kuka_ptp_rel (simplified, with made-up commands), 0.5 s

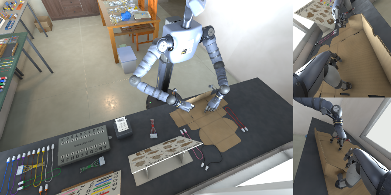R joints 25 54 -53 105 88 -30 -26, 455 -136 53, 0 38 -92, 64 71 30, 30, tips 16 16 107, 16 78 108, 6 44 75, -10 40 66, -22 39 60. L joints 34 23 -47 84 59 -62 -35, 525 47 16, 2 -1 -100, -34 94 -1, 54, tips 15 3 124, 15 -89 125, 6 -44 73, -10 -40 65, -22 -39 59. Torso joints 728. Base. Camera 848 -732 1012, -54 28 -80, 44 90 2

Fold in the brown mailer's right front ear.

R: PTP_REL {A1 7.61, A2 -9.91, A3 -2.98, A4 -5.46, A5 5.18, A6 -15.15, A7 -11.29}
R: GRIP(29.6)
L: PTP_REL {A1 -0.02, A2 0.02, A3 -0.01, A4 0.08, A5 -0.05, A6 -0.01, A7 0.07}
L: GRIP(38.7)
